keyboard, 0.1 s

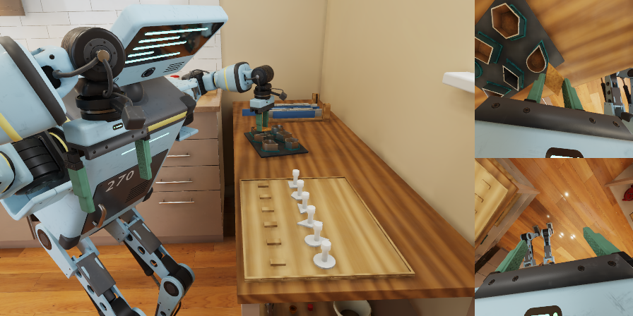R -199 252 470, 0 100 0, -50 0 -87, 110. L 92 421 1273, 0 100 0, -59 0 -81, 34. Base. Camera 549, -1 40 92, 100 2 0

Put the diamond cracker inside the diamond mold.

L> f1 w24 x1
